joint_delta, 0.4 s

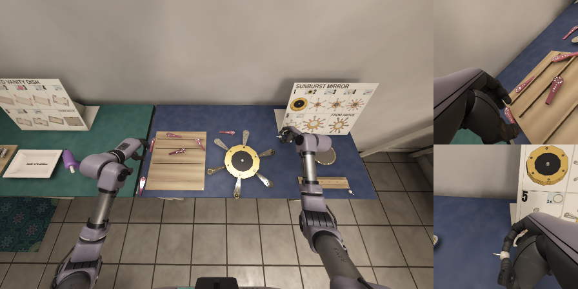R joints 18 20 81 34 -63 25, 590 -357 53, 5 48 -87, 94 -32 -12, 1, tips 14 34 108, 22 56 109, 5 45 63, -12 42 56, -28 39 51. L joints -6 33 121 34 -65 2, 471 351 134, 14 -3 -99, -96 26 -14, 34, tips 15 -22 125, 23 -72 125, 5 -71 125, -11 -40 66, -27 -38 59. Torso joints 634. Base. Head 0 66. Camera 219 0 786, 41 0 -91, 0 -100 0

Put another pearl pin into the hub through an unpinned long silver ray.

R533451515468406242499t503507498i500493497m500500500r500500500l500501499 L499500500500500500501t500501500i500500500m500500500r500500500l500500499
